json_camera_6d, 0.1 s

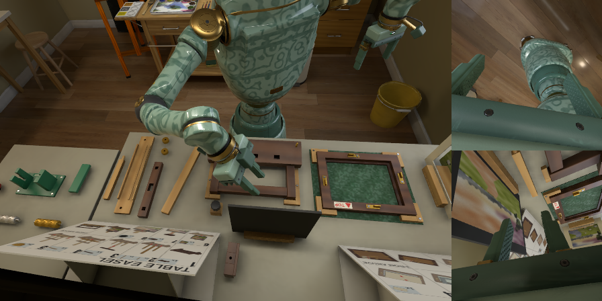R 76 79 609, 60 61 52, 34 -78 52, 40. L 496 -306 833, 7 58 81, -92 36 -17, 110. Base. Camera 1584, -8 -58 -81
{"right": {"position": [0.076, 0.079, 0.609], "rotation": [-0.724, 0.141, 0.676, 0.337, -0.782, 0.524], "gripper": 0.040}, "left": {"position": [0.496, -0.306, 0.833], "rotation": [0.395, 0.733, -0.555, -0.916, 0.362, -0.173], "gripper": 0.110}, "base": [0.000, 0.000, 0.000]}

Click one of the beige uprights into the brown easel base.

{"right": {"position": [0.077, 0.081, 0.613], "rotation": [-0.724, 0.141, 0.675, 0.337, -0.782, 0.525], "gripper": 0.040}, "left": {"position": [0.497, -0.307, 0.833], "rotation": [0.394, 0.733, -0.555, -0.916, 0.362, -0.173], "gripper": 0.110}, "base": [0.000, 0.000, 0.000]}
